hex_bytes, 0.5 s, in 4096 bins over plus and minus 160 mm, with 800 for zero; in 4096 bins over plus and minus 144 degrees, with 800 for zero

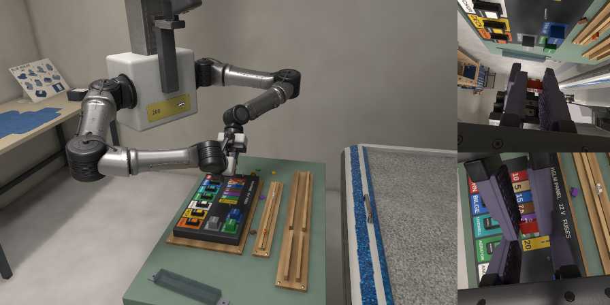R -21 556 983, 24 70 68, 95 -5 -29, 33. L -13 538 1011, -17 72 -67, 96 -5 -29, 18. Base. Camera 705, -1 44 90, 100 2 0

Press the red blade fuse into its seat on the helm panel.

8257F870E820810804A718828066BA8028427FEFFF800800800
